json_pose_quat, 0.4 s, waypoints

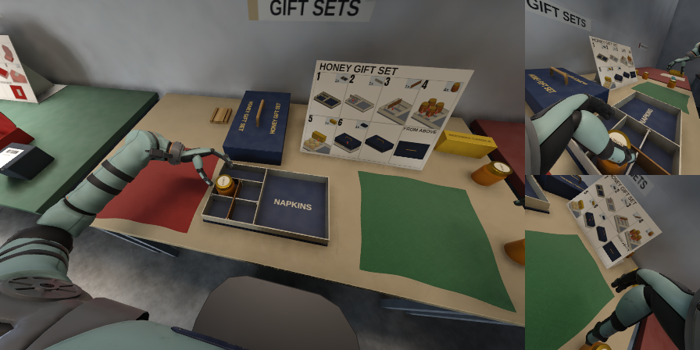R 408 -493 146, 0 1 -100, 96 26 1, 77, tips 12 -6 105, 18 84 105, 3 84 105. L 420 219 105, -40 -71 -58, -86 50 -1, 63, tips 13 -1 105, 18 -78 106, 4 -77 105. Base. Camera 162 18 511, 56 16 -81, 22 -97 -4
{"right": {"position": [0.408, -0.493, 0.146], "rotation": [0.001, -0.606, -0.795, -0.005], "gripper": 0.077, "thumb": [0.012, -0.006, 0.105], "index": [0.018, 0.084, 0.105], "middle": [0.003, 0.084, 0.105]}, "left": {"position": [0.420, 0.219, 0.105], "rotation": [0.392, 0.441, -0.773, 0.233], "gripper": 0.063, "thumb": [0.013, -0.001, 0.105], "index": [0.018, -0.078, 0.106], "middle": [0.004, -0.077, 0.105]}, "base": [0.000, 0.000, 0.000]}

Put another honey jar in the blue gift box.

{"right": {"position": [0.398, -0.575, 0.127], "rotation": [-0.002, -0.603, -0.798, -0.002], "index": [0.017, 0.083, 0.105]}, "left": {"gripper": 0.064, "index": [0.017, -0.078, 0.106]}}
